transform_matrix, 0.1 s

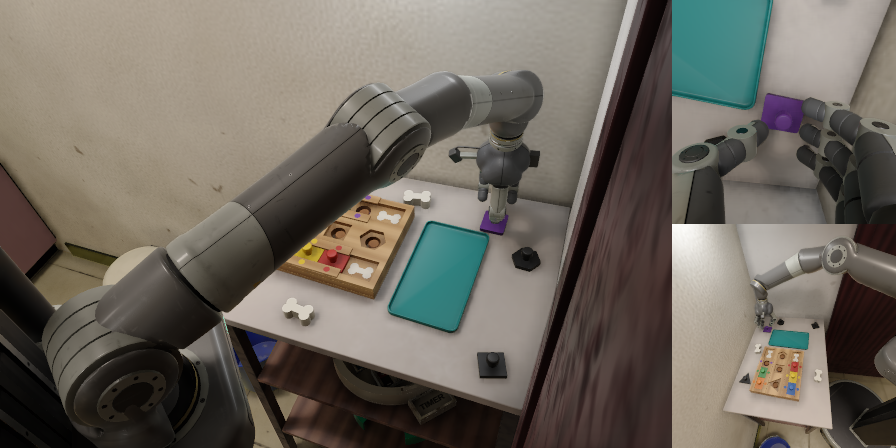R 752 288 63, 3 4 -100, 58 82 5, 34, tips 0 -29 176, 30 27 178, 0 28 178, -30 27 178. Base. Camera 234 -392 914, 16 67 -72, 93 -36 -12
matrix: -0.817 0.575 0.028 0.752 0.576 0.816 0.045 0.288 0.003 0.052 -0.999 0.063; gripper: 0.034; thumb: 0.000 -0.029 0.176; index: 0.030 0.027 0.178; middle: 0.000 0.028 0.178; ring: -0.030 0.027 0.178
base: 0.000 0.000 0.000

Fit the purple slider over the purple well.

matrix: -0.820 0.572 0.028 0.752 0.572 0.819 0.044 0.288 0.003 0.052 -0.999 0.059; index: 0.030 0.027 0.179; middle: 0.000 0.029 0.178
